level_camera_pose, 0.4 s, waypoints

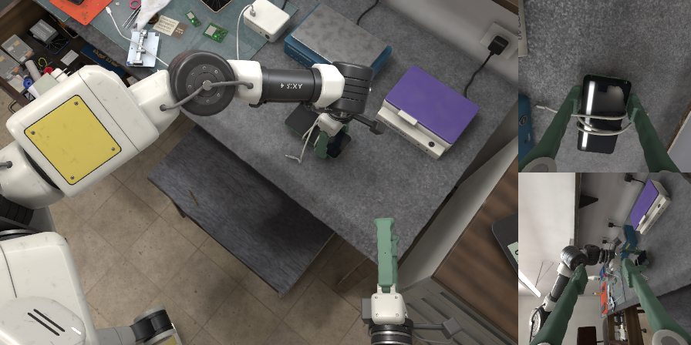R 209 845 186, 9 19 98, 32 93 -21, 60. L 158 1103 489, 0 100 -1, -64 -1 -77, 75. Camera 1416, -2 94 34, 100 2 0
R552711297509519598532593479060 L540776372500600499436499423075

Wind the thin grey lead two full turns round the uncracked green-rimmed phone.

R552711296509519598532593479060 L540780373500600499436500423066
